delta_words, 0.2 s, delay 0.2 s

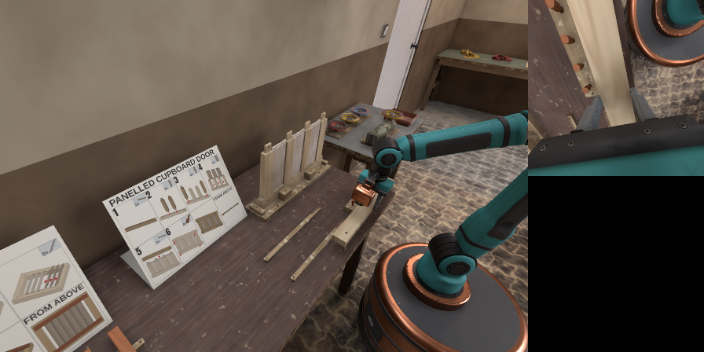R 417 689 813, -2 100 2, 77 3 -64, 50. Base. Camera 774, 2 58 82, 100 -3 0

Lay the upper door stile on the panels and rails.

R left 42 up 93 away 28 tipaway 17 tipleft 21 close 12 B500500500
